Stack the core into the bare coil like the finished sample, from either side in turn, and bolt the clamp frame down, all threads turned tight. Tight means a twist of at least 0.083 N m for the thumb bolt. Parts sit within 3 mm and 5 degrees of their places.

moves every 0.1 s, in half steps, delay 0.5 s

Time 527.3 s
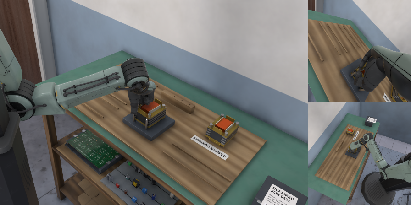C536 R500663461500600500527500596006t523539629i524574631m508552589r487548580e414627418

Ri500498500
Ri500495500
hold
Ri500495500
Rt499502499i500498499
Rt500508496i501494496m500500497r500501497
Rt501514493i502490493m500499496r500500496
Rt501516492i503487492
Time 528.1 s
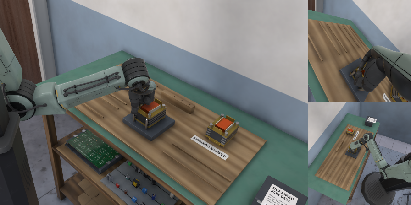C536 R500662461500600500527499596005t523538629i524572631m508552589r487548580e415627418

Rt500513494m500500496r500500497
Rt500512495i503486493m500500496r500500497
R500500500500502500500t500512494i502485492m500500496r500500497
R500500500500514500500t499513494m500500496r500500497
R499500498500526500500i502484491m500500496r500501497
R501500498500532500500
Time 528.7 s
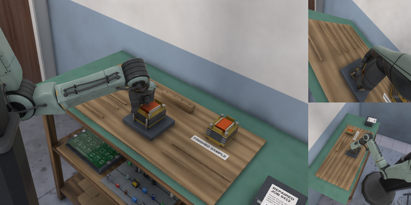C536 R500663461500600500528500596000t524544627i525570630m508551586r487548576e415627418

R501500498500534500500t501513493m500501497r500501497
R501500496500534500500
R501502496500532500500
R501500496500520500500i503485491m500501499r500502499
hold
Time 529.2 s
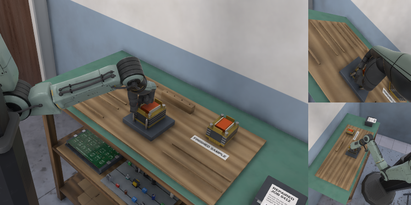C536 R500662461500600500541500591000t523544627i524569631m508552579r487549571e412628417

R501500498502502499500
hold
hold
hold
hold
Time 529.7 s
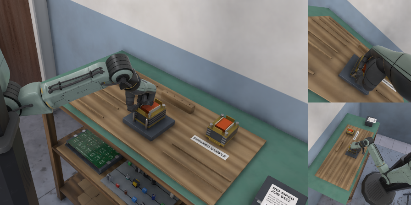C536 R500662460500600500562500578000t523544628i526569631m508553576r487551568e405629417

hold
Rt509513493r499500499
hold
Rt509513493
Rt508513493
Rt507513493
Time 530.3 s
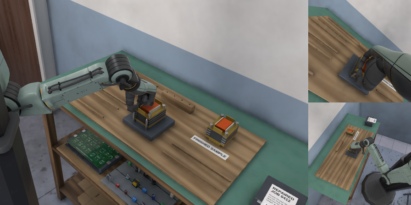C536 R500662460500600501563499578000t523544628i527569631m508554576r487552568e404629417

Rt507513493
hold
hold
hold
Rt503507497i500492496
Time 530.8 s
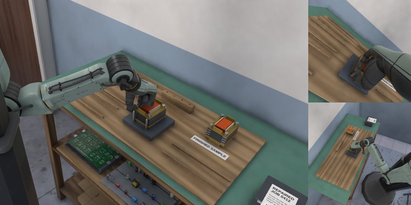C536 R501662460500600501563499578000t529543628i527569631m508554576r486552567e404629417

Rt499500500i500499500
Rt500499500i500501500
hold
Rt500498500i500501499
Rt500498500
Rt500497500i500502500
Rt500499500i500503500
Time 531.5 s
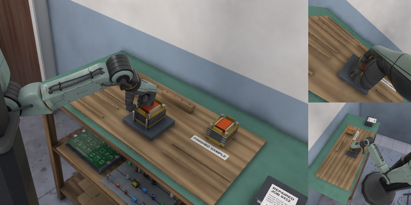C536 R501662460500600501563499578000t531543628i527569631m508554576r486552567e404629417

R500500500
Rt497500501i499502500m500499504r500498504
Rt494499501i498501500m500500507r501497507
Rt494499501m500500507r501497508
Rt495499500m499500507r500499507
Ri499500500m500499506
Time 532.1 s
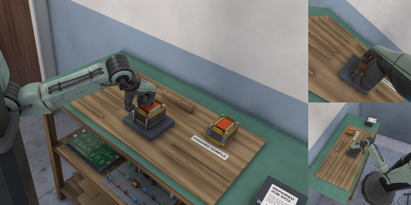C536 R500662460500600501563499578004t531540628i527573631m508554576r486552567e404629417

Rm500499504
R500500500500492500500r500500501
R500498500500480500500
R502498499500470500500
R502500501498466501500r500500501
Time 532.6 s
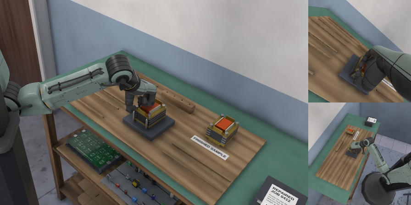C536 R500662460500600501563499578006t525539629i525574631m508553584r487548576e404629417

R501500502500466500500m500500501
R499502502501466502500t499500501
R501502502501472502500r500500501
R500500500500486500500t499500500
hold
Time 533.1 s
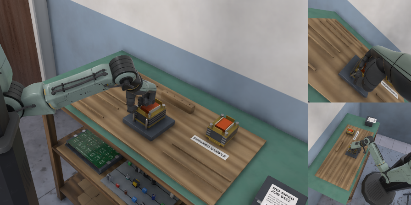C536 R500662460500600501551499586005t523539628i524574631m508552588r486548578e407629417

hold
hold
Rt499500500i500497500
Ri500495500
Ri500495500
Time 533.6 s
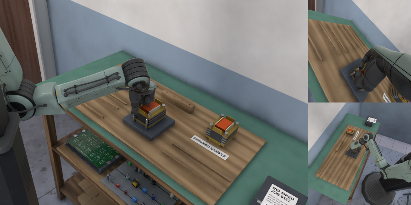C536 R501662461500600501527499596006t523538629i524574631m508552589r486548579e415627418

Ri500498500
Rt500504498i501497498r500500499
Rt501510495i502492495m500500497r500500497
Rt501515493i503487492m500500496r500500496
Rt501515493i503486492r500500496
Rt499512495i502485492m500500496r500500497
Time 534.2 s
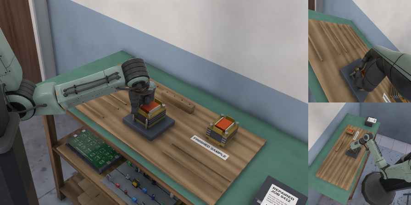C536 R500662461500600501527499596005t523538629i524571631m508552589r486548580e415627418

Rm500500496r500500497
R500500500500506500500t500513494m500500496r500501497
R501500498500520500500m500500496r500501497
R501500498500530500500m500500496r500501497
R501500498500534500500
R501500496500534500500m500501497r500501497
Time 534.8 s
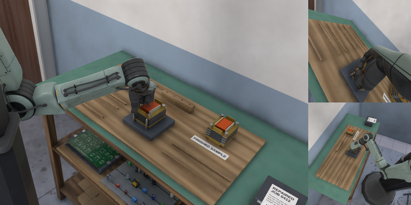C536 R500663461500600501528499596000t525544627i525569630m508552584r486548575e415627418

R501500496500534500500
R501500498500528500500
R501500498502514499500m500501499r500502499
hold
hold
